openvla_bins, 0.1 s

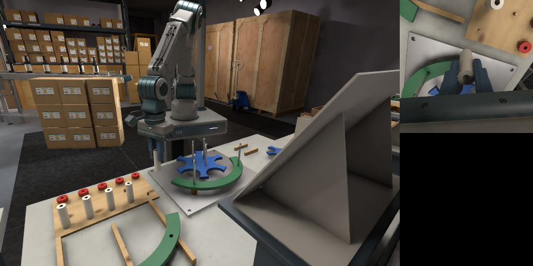R -142 77 666, -2 94 35, -87 -19 46, 20. Base. Camera 470, 2 -93 -36

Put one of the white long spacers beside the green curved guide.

144 118 125 128 128 128 0 128 128 128
